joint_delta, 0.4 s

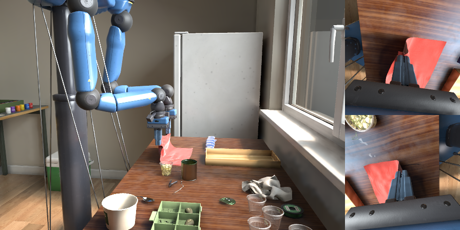R joints -41 -6 101 -1 -95 -49, 323 -4 857, 1 -1 -100, -100 0 -1, 2. L joints 5 -18 112 0 -93 -95, 323 236 856, 2 0 -100, 100 0 2, 1. Torso joints 787. Base. Camera 619 -1282 1215, -17 97 -17, 98 17 0

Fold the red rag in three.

R532526510472505465501 L506541504505498494499 B500500500
